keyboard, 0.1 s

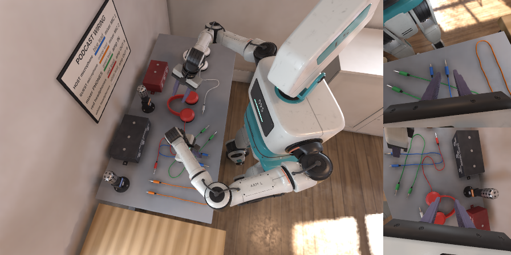R -74 849 601, -31 95 -5, -82 -23 53, 46. L 15 1007 318, 38 92 -12, -31 0 -95, 40. Base. Camera 1854, -1 89 45, 100 1 0

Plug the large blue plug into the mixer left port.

L> d3 f8 s1 x9
